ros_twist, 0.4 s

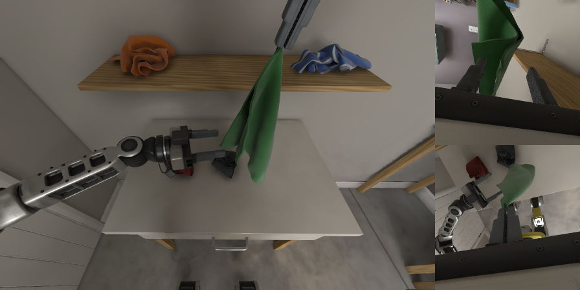R 379 -99 1281, 8 18 -98, -9 -98 -18, 2. L 401 1 1032, 22 -97 -8, 98 22 0, 66. Base. Head 0 49. Camera 118 0 1345, 66 0 -75, 0 -100 0

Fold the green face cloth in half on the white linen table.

right_twist: {linear: {x: 0.000, y: 0.000, z: 0.000}, angular: {x: 0.00, y: 0.00, z: 0.00}}
right_gripper: {position: 0.003}
left_twist: {linear: {x: 0.000, y: -0.006, z: 0.000}, angular: {x: 0.00, y: 0.00, z: -0.03}}
left_gripper: {position: 0.071}
cmd_vel: {linear: {x: 0.000, y: 0.000}, angular: {z: 0.000}}
head: {pan: 0.00, tilt: 0.00}
